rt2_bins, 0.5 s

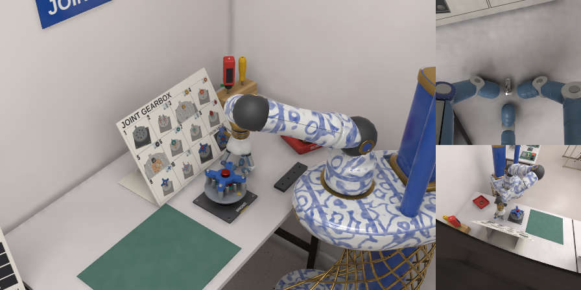R 326 -258 -4, 0 0 -100, -100 0 0, 24, tips 0 -20 132, 18 10 132, -17 10 132. Base. Camera 663 1025 1148, -16 -77 -62, -98 20 0

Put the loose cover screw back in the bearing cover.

0 128 128 128 128 128 128 237 128 134 128 123 125 128 132 126 128 128 128 128
